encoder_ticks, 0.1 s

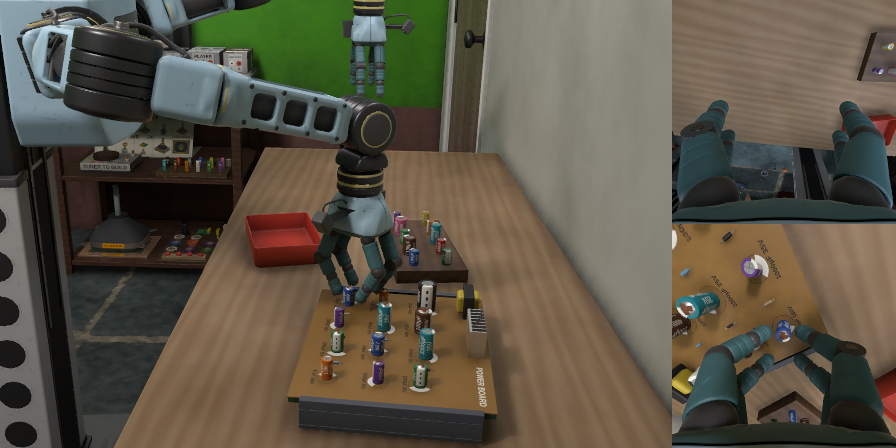R joints 104 70 -117 97 -87 75 66, 468 -383 57, 0 0 -100, -76 65 0, 23, tips 19 -20 131, 19 19 131, -19 19 131, -19 -19 131. L joints 108 34 -96 77 -76 97 -46, 543 177 232, 0 0 -100, 0 -100 0, 112, tips 19 66 131, 19 -66 131, -19 -66 131, -19 66 131. Torso joints 631. Base. Camera 359 -1288 480, 8 93 -35, 100 -8 2
3228,2842,714,3152,1058,2903,2804,23,19,-20,131,19,19,131,-19,19,131,-19,-19,131,3274,2432,954,2927,1178,3151,1519,112,19,66,131,19,-66,131,-19,-66,131,-19,66,131,631,0,0,2048

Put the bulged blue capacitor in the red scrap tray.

3228,2843,714,3153,1057,2902,2804,18,19,-15,131,19,15,131,-19,15,131,-19,-15,131,3274,2432,954,2927,1178,3151,1519,112,19,66,131,19,-66,131,-19,-66,131,-19,66,131,631,0,0,2048
